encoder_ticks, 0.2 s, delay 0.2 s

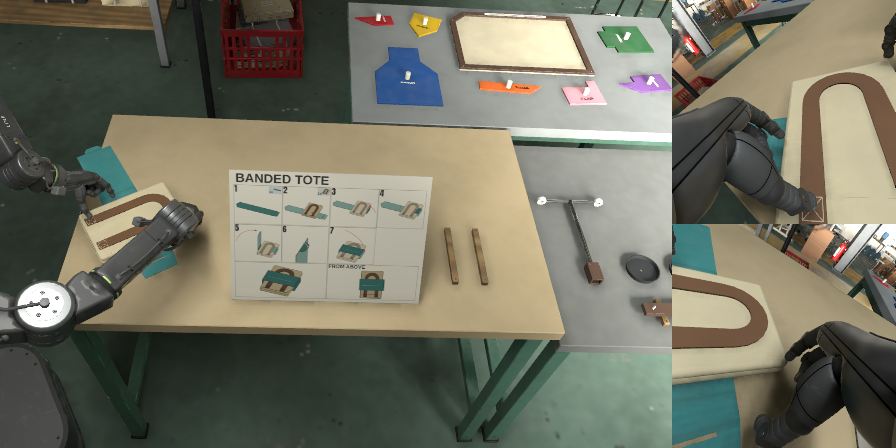R joints 73 24 -74 51 100 -57 -29, 659 -110 40, -14 14 -98, 66 75 1, 43, tips 13 2 100, 13 79 104, 5 36 63, -9 34 55, -18 33 50. L joints 106 22 -129 112 45 -63 143, 530 50 50, 15 -29 -95, -89 -45 0, 43, tips 13 -2 105, 12 -77 106, 5 -37 61, -8 -34 54, -18 -33 49. Torso joints 657. Base. Camera 446 -974 1157, 38 49 -79, 83 -55 6
2877,2327,1201,2628,3190,1400,1714,43,13,2,100,13,79,104,5,36,63,-9,34,55,-18,33,50,3260,2294,581,3326,2565,1336,3679,43,13,-2,105,12,-77,106,5,-37,61,-8,-34,54,-18,-33,49,657,0,0,2048

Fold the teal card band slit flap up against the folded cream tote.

2858,2402,1178,2740,3164,1437,1701,32,13,10,90,13,71,93,5,36,63,-9,34,56,-17,33,50,3214,2353,607,3242,2520,1514,3463,37,13,-6,93,12,-72,95,5,-36,63,-8,-34,56,-18,-33,51,656,0,0,2048
